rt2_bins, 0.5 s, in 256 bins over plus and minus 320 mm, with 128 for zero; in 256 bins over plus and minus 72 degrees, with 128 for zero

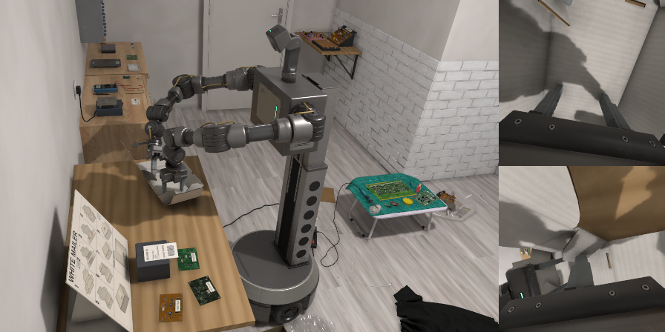R 619 -121 45, 20 66 -72, 11 -75 -65, 0. L 558 -6 15, 1 -8 -100, -99 -15 0, 70. Base. Camera 927 1504 1139, -37 -76 -53, -92 39 8

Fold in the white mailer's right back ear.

0 129 128 128 128 128 128 249 128 128 128 128 128 128 93 128 128 128
